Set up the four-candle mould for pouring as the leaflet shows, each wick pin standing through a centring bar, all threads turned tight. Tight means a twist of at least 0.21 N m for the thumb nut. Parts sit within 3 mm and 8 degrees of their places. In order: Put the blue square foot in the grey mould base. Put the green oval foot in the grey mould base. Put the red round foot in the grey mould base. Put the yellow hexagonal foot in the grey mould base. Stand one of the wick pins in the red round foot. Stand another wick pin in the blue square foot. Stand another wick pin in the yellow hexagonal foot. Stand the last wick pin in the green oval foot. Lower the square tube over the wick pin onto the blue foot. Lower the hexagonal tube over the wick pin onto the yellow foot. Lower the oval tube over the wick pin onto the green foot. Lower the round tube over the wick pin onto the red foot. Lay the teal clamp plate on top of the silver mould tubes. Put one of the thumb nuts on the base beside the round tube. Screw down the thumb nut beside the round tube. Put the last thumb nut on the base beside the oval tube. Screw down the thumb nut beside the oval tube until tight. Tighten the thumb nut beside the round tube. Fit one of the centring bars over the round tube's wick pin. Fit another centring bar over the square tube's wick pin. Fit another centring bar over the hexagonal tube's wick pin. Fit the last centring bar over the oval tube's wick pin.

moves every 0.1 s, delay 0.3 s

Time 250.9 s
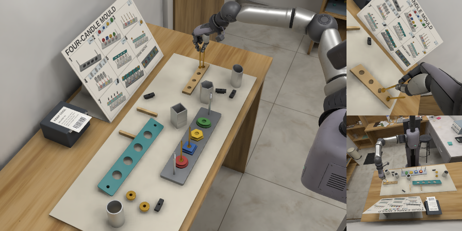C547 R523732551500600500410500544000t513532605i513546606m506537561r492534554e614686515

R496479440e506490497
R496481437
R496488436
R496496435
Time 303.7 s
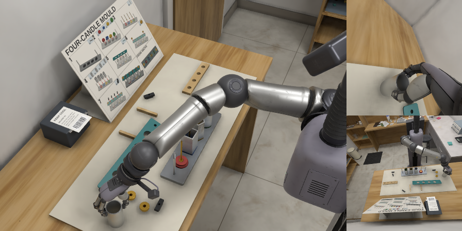C547 R458749395500600500406500467040t513515604i520567605m505567605r492534553e537690449

R516469516500504500500e510473522
R526465527500507500500r500500498e517464534
R536463538500510500500e525458543
R541462544500511500500e532457546
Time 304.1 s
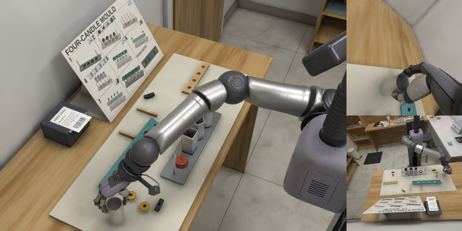C547 R459744396500600500405500468040t512514604i520567606m505567605r492534550e538688450

R545462546500512500500t501514497r500501498e538459546
R546462547500512499500
R546463548500512499500
R546464549500512499500
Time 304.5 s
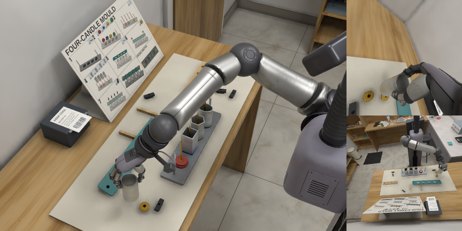C547 R470732409499600500402499479040t512514604i520567605m505567605r492534549e545674463

R547470550500512499500r500501500e551480539
R548477550500513499500e552487538
R545486546501512499500e548494534
R539494540501511499500e542498528
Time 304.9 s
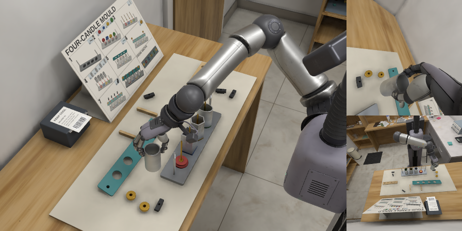C547 R486720425499600500400499493040t512514604i520567605m505567605r492535547e561662477

R528501529501508499500
R518505519500505499500
R509504509
R504502503
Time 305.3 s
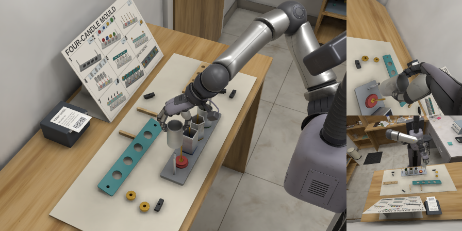C547 R501715441499600500400499507040t512514604i520567605m505567605r492536547e578659489

R501500500
hold
hold
hold
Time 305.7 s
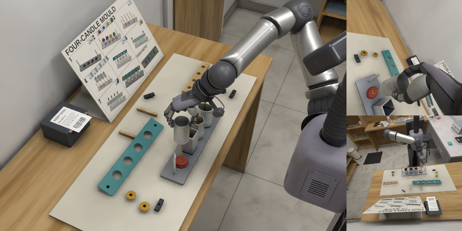C547 R504717444500600500400500510040t512514604i520567605m505567605r492536547e583660493

hold
hold
R499500499
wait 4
R501508498
R501518498
R501530498
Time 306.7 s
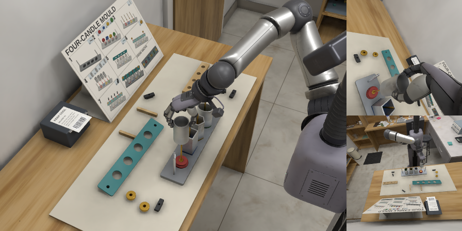C547 R504717444500600500400500510040t512514604i520567605m505567605r492536547e583660493

R501538499e488510502
R501541499e486512502
R501542499t502514498e485513502
R500535499e486511501
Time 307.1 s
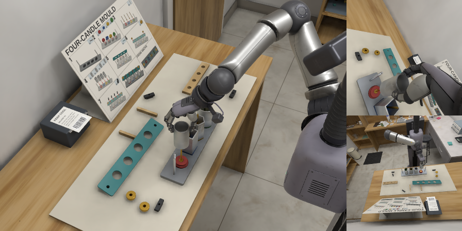C547 R504725444500600500400500510040t512514604i520567605m505567605r492536547e580661493

R500527499e488510500
R500516498
hold
hold
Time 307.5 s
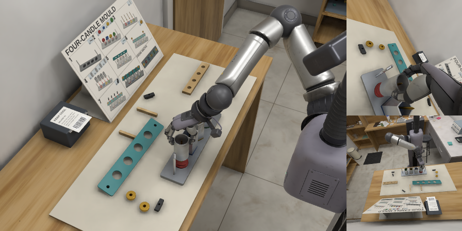C547 R504737444500600500400500510040t513514604i520567605m505567605r492536547e576665493

hold
R501503500
R501507501
R501511501
R500511500
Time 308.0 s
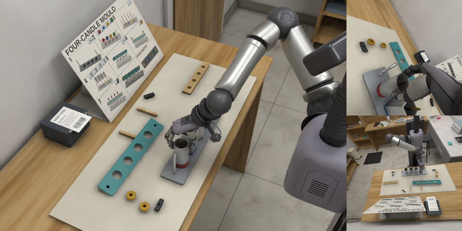C547 R504740444500600500400500510040t513514604i520567605m505567605r492536547e574666494

hold
hold
R500500499
hold
